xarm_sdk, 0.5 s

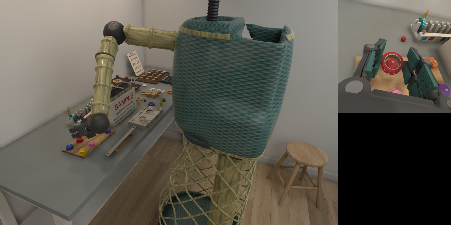R 592 282 941, 82 -21 -53, -25 -97 -1, 44. Base. Camera -203 945 1575, 36 -79 -49, -91 -42 2
arm.set_servo_cartesian([592.2, 282.3, 940.8, -179.3, -58.2, -15.1])
arm.set_gripper_position(335)
base.move(0.0, 0.0, 0.0)

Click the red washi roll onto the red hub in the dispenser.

arm.set_servo_cartesian([610.5, 270.8, 902.2, -179.1, -58.3, -15.3])
arm.set_gripper_position(233)
